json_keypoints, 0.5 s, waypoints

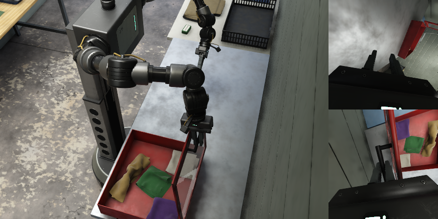R 628 -443 458, 16 -16 -97, -99 -6 -15, 12. L 423 282 133, 3 -77 -64, 2 -64 77, 37. Base. Camera 798 -1168 1545, -25 59 -77, 93 36 -3
{"right": {"points": [608.6, -423.0, 575.2, 643.6, -441.8, 460.9, 612.2, -443.7, 456.0]}, "left": {"points": [419.4, 374.3, 209.7, 423.6, 264.1, 154.4, 422.5, 300.8, 110.7]}, "base": [0.0, 0.0, 0.000]}

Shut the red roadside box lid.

{"right": {"points": [510.1, -428.9, 560.6, 540.8, -448.0, 445.3, 512.6, -449.7, 441.6]}, "left": {"points": [419.4, 374.7, 209.8, 423.6, 264.6, 154.4, 422.4, 301.3, 110.7]}, "base": [0.2, 0.0, 0.000]}
